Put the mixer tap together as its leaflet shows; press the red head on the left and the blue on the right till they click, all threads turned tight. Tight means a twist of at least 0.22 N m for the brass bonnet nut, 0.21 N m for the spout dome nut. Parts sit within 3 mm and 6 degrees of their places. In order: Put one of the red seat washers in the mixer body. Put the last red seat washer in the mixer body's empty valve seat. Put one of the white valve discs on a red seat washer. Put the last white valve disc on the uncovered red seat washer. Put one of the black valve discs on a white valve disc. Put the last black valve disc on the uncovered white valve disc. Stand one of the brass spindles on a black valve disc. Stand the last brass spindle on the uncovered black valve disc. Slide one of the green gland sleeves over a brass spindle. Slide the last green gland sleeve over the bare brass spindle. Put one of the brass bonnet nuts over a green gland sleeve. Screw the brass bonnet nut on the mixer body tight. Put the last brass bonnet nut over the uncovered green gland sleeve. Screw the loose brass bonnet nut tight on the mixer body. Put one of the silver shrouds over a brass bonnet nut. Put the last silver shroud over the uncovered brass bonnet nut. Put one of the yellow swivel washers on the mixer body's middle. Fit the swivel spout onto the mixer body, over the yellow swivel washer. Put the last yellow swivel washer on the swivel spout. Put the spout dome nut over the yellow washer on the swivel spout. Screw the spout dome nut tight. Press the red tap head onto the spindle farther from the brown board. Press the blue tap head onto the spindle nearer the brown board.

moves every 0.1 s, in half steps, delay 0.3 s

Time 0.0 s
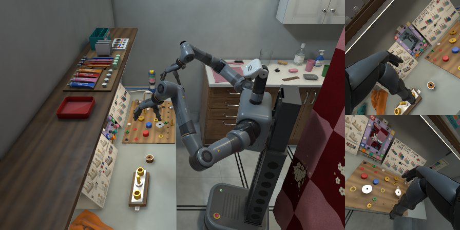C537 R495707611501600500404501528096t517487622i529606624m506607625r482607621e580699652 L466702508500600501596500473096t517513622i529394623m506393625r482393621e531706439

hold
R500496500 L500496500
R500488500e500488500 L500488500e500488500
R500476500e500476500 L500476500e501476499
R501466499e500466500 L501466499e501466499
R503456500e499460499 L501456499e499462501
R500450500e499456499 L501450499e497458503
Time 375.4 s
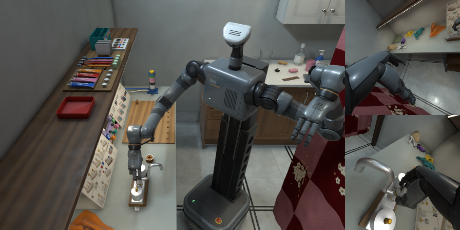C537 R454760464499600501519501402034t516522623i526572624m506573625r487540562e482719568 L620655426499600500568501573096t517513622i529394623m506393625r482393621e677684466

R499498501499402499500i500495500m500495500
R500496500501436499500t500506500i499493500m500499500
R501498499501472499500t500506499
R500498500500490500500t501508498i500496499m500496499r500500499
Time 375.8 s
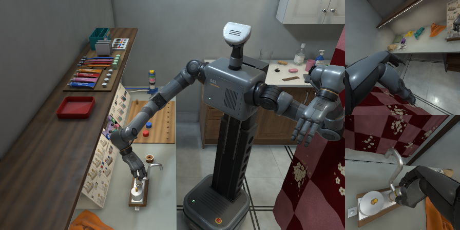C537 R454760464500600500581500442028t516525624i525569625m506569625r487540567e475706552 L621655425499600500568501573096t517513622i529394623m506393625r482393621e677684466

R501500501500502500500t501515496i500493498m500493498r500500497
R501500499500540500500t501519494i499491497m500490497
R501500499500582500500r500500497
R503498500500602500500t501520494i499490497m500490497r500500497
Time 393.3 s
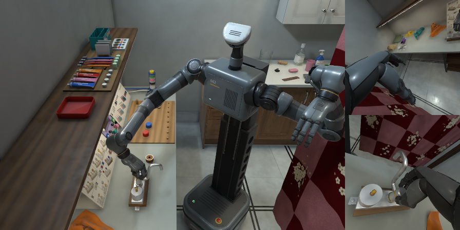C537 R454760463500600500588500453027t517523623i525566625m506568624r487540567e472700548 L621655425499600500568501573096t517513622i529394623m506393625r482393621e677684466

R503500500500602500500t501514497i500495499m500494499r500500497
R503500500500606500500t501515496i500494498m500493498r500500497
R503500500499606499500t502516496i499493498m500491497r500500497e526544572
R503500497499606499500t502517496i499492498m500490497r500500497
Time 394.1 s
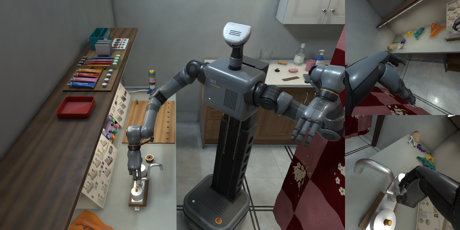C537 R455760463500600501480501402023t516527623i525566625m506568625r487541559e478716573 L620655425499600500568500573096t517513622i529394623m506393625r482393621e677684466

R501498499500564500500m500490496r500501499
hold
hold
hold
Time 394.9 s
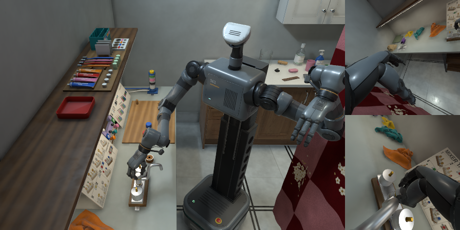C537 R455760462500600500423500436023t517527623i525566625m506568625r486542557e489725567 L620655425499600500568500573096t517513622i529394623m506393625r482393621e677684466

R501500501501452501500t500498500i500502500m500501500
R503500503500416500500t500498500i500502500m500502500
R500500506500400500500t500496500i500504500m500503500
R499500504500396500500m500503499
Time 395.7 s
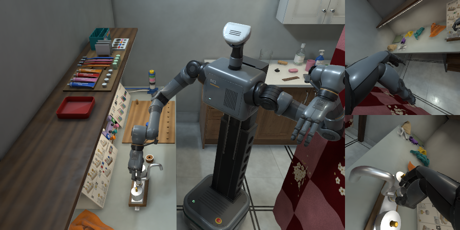C537 R455761463500600501501501400034t516521623i526571625m506574624r486542557e476712573 L621655426499600500568501573096t517513622i529394623m506393625r482393621e677684466

R497498500500396497500t501505500i500495500m500495500r500499506
R500498500500402497500
R501496499499434499500t500504500i500495500m500495500
R501498499500470500500t500498500i500495500m500495500
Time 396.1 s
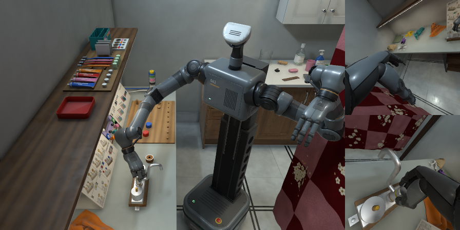C537 R454761464499600500569501428030t517524623i526570625m506571624r487540566e470702559 L621655425499600500568501573096t517513622i529394623m506393625r482393621e677684466

R501498501501490499500m500495500
R500500503501502499500t500507499i500498499m500498499r500500499
R499500501501540501500t501516497i500496499m500497498r500500497
R500500500501582501500i500497499m500497498
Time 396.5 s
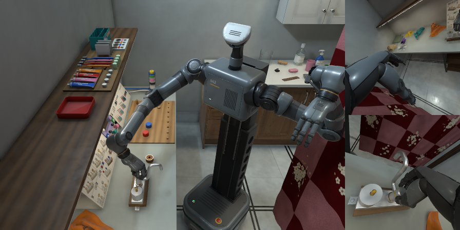C537 R454760463500600500588500452027t517523624i525566625m506566625r487540567e471699549 L621655425499600500568501573096t517513622i529394623m506393625r482393621e677684466

R501500501500602500500i500495498m500495498r500500497
R503500500499606499500t501515496i500493498m500494498r500500497
R504500499497604500500t502516496i499492498m500492497r500500497e523540572
R504500499499602501500i499491498m500491497r500500497
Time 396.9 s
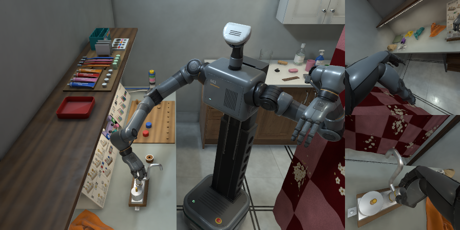C537 R454760463500600501563501422024t517526623i525566625m506567624r487540564e470702558 L621655425499600500568500573096t517513622i529394623m506393625r482393621e677684466

R503500497500602500500r500500497
R503500497500604500500
R503498497499606501500r500501498
R501498499499604501500
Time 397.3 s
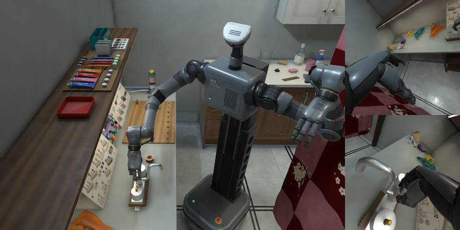C537 R454761463501600501482501402024t516526623i525566625m506568624r487540560e476713574 L620655425499600500568500573096t517513622i529394623m506393625r482393621e677684466

R501498499499568501500
R503498500501528501500t504516495r500501499
R503498500
hold
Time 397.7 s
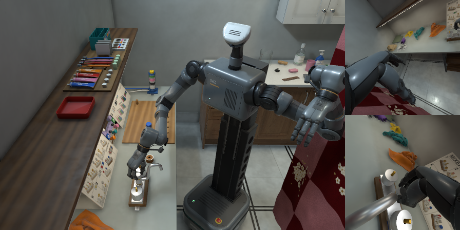C537 R455761462501600499427500432024t516526623i525566625m506568625r487541558e486722570 L620655425499600500568500573096t517513622i529394623m506393625r482393621e677684466

hold
R503498500500502500500t502511497i499494498m500493497r500501499
R503498500500504500500t500503499i500498499m500498499r500501500
R503498500501500501500t500499500i500501500m500501500r500499500
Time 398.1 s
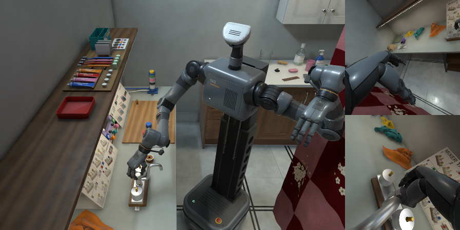C537 R454761463500600500423500436024t517527623i525566625m506568625r487542557e488723567 L620655425499600500568500573096t517513622i529394623m506393625r482393621e677684466

R503498500503488500500t500499500i500501500m500501500r500499501
R503498500501454499500t500498500i500502500m500502500
R501500501500418500500t500497500i500502500m500502500
R500500506500400500500t500496500i500504500m500503500
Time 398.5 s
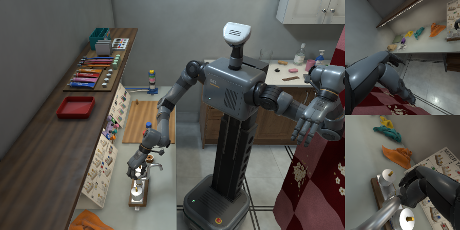C537 R455761463500600500424500435027t517525623i525568625m506570625r487542557e487723568 L621655425499600500568501573096t517513622i529394623m506393625r482393621e677684466

R499500504500396500500
R497500503500396500500i500503500m500501500r500500501
R497500503500396500500r500499505
R496498501500396500500r500498506e470456446
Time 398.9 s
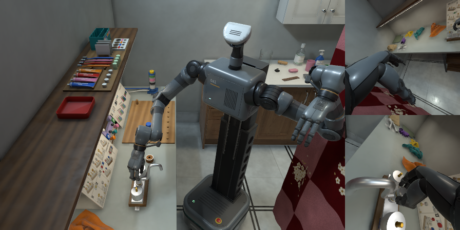C537 R455761463500600501472501404033t517522623i526571625m506573625r487542558e480717573 L621655426499600500568501573096t517513622i529394623m506393625r482393621e677684466

R497498500500396497500t500502501i500497500m500497500r500499508
R500498500500396497500t500507501i499495500m500494500
R497498500499402499500t500504500i499495500
R500498500499434499500t500502500i499495500m500494500
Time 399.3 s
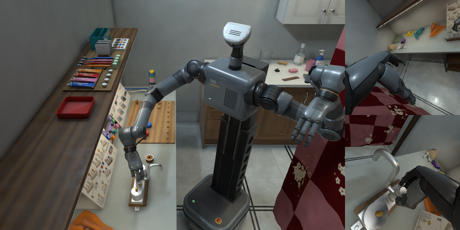C537 R454761464499600501554501416034t517521623i526572625m506573625r487540564e470704564 L621655425499600500568501573096t517513622i529394623m506393625r482393621e677684466

R503498500501470499500t500499500i499495500m500499500
R501500501503488500500t501509498i500497499m500498499r500500499
R500500503500500500500t501517496i500496498m500495497r500500497
R500500500500540500500t501519495i500495498m500493497
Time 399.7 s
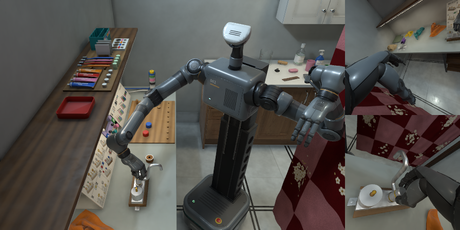C537 R454760463500600500588500452027t517523624i525566625m506567625r487540567e471698549 L621655425499600500568501573096t517513622i529394623m506393625r482393621e677684466

R503500500500582500500t501515497m500494498r500500497
R504498501500602500500r500500497
R503498500500606500500t502516496i500494499m500493498r500500497
R504500499500604500500t503517495i499493498m500491497r500500497
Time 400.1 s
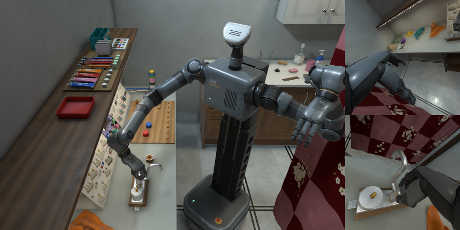C537 R454761463500600501570501429024t516526623i525566624m506567624r487540564e470702558 L620655425499600500568500573096t517513622i529394623m506393625r482393621e677684466

R504500499497602500500t504518495i499492498r500500497
R503498497497604500500
R503498497500606500500t504517495r500501497
R503498497500606500500
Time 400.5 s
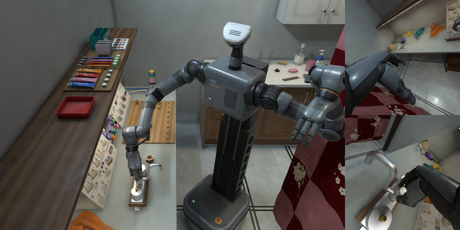C537 R454761463500600501501501400024t515527623i525566624m506568625r487540560e473709574 L620655425499600500568500573096t517513622i529394623m506393625r482393621e677684466

R501498496501602501500
R503498497500568503500r500501499
R501498499500526503500
hold
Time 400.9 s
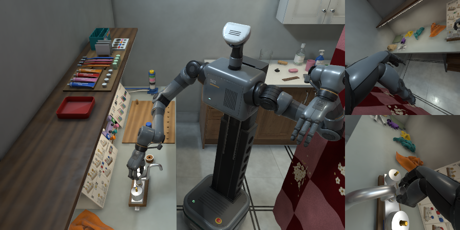C537 R454761463501600500431501427024t516527623i525567625m506568625r487541557e484720570 L620655425499600500568500573096t517513622i529394623m506393625r482393621e677684466

hold
R501498499500504500500t503514496i499493498m500492497
R501498499500506500500t501505499i500497499m500497499
R503498500501502499500t500499500i500501500m500501500
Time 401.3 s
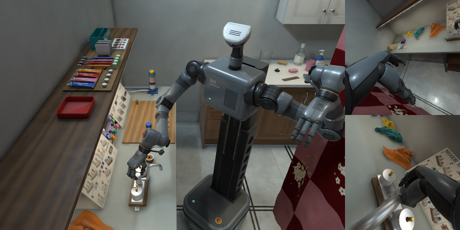C537 R454761463500600500424500436024t516527623i525567625m506568625r486542557e485722568 L620655425499600500568501573096t517513622i529394623m506393625r482393621e677684466

R503498500503490500500t500499500m500501500
R501498501501452501500t500498500i500502500m500502500
R503500503500416500500t500498500i500502500m500502500
R500500506500400500500t500496500i500504500m500503500
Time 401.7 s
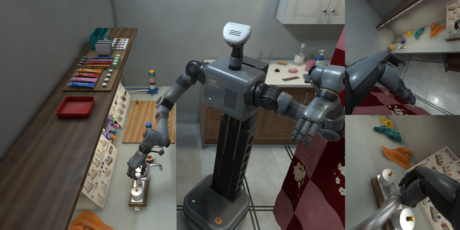C537 R455761463500600500423500437027t516525623i525568625m506570625r486542557e486722568 L620655425499600500568501573096t517513622i529394623m506393625r482393621e677684466

R499500504500398500500m500503500
R496500504500398500500r500500501
R496500501500400500500t501499500i500501500m500500499r500499505
R496500501501400499500
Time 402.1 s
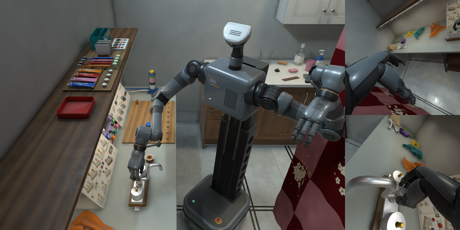C537 R455761463500600501481501402034t516522623i526571625m506573625r486542557e475712574 L621655426499600500568501573096t517513622i529394623m506393625r482393621e677684466

R497500503500398497500t501503500i500498500m500497500r500498509
R497496500499396499500t501508500i499492500m500492500r500499506
R497496500499400499500t500512500i499488500m500488500
R500498500500430497500t500508500i499489500m500488500
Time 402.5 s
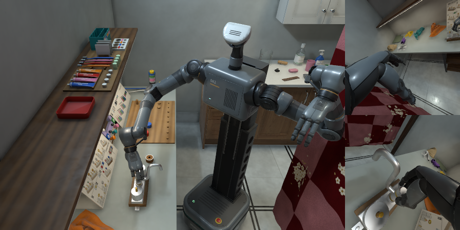C537 R454761464499600501553501415034t516522623i526572625m506573624r487541563e469701565 L621655425499600500568501573096t517513622i529394623m506393625r482393621e677684466

R500498500501468499500t501513496i500495498m500495497r500500499
R499500501500488500500t503532488i499489495m500489494r500500497
R499502501500496500500t505546477i499482491m500483489
R503500500500534500500t505543479r500500497
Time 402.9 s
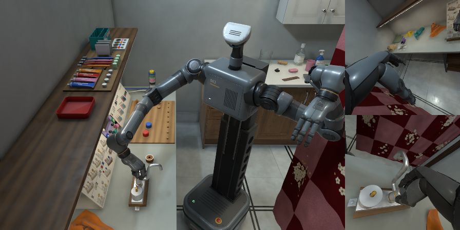C537 R454760463500600500587500451024t517524625i525564625m506565626r487540566e470697549 L621655425499600500568501573096t517513622i529394623m506393625r482393621e677684466

R504498499501580501500t505543479i498478492m500478490r500500497
R504498499500600500500
R504498499499602499500m500477490r500500497
R503500497499602499500e522544571
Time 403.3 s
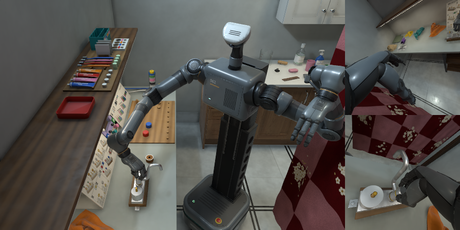C537 R454761464499600501572501430022t517528623i525565624m506567624r487540562e469700558 L620655425499600500568500573096t517513622i529394623m506393625r482393621e677684466

R501498496499602499500r500501497e538558550
R500496497497572500500
R499496499499532501500
R499498499t512543478m500475488r500501498
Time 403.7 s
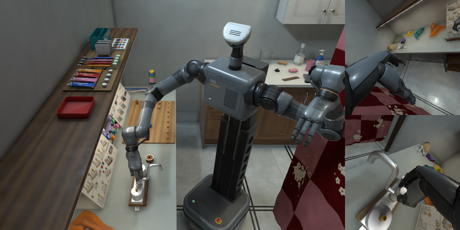C537 R455761463500600501505501400022t513528623i525564624m506568625r487541559e473708573 L621655426499600500568501573096t517513622i529394623m506393625r482393621e677684466

R499498499500502500500
hold
R499498499500520500500
R499498499501546501500t514543478r500501500
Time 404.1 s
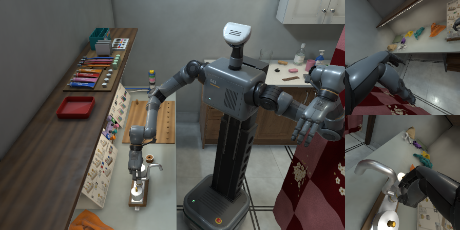C537 R455761463500600500491500400022t512528623i525564624m506568625r487542557e474711575 L621655425499600500568501573096t517513622i529394623m506393625r482393621e677684466

R499498499501562501500
R499498499500566500500
R497498500500550500500
R496498501
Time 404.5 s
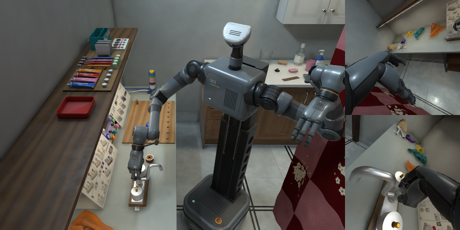C537 R455761463500600500465500406022t512528623i525564624m506568625r486543556e478716574 L621655425499600500568501573096t517513622i529394623m506393625r482393621e677684466

Rt505539480i499484493m500474487
R490502513503502500500t497525486i499485494m500476489
R493502518t497521488 L494496508
Rm500479490
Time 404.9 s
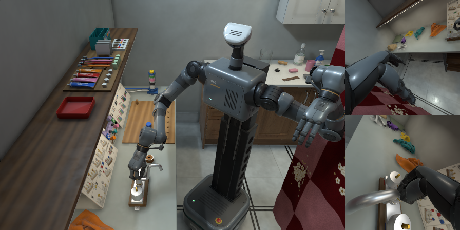C537 R456760461500600499446499416000t526548617i524557622m506565624r486543556e482719572 L621655425499600500568500573096t517513622i529394623m506393625r482393621e677684466

Rt495512493i499486494m500484492r500499501
Rt494491503i500500499m500497497r500499505
Rt491471507i501514501m500511500r500498509
Rt490465507i502516501m500514500
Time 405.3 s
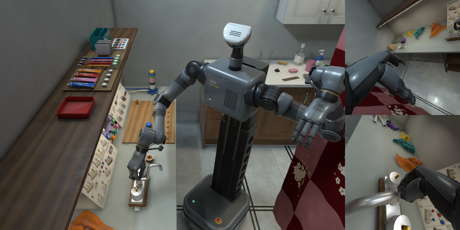C537 R456760460500600499445499416000t526551616i525559624m506563624r486543557e482719571 L621655424499600501568500573096t517513622i529394623m506393625r482393621e677684466

Rt488461507m500514501r500499505
R491510514t488467502m500506500 L497498506
R499506499t496489500m500501500 L497500500
R503504492t501503500r500500501
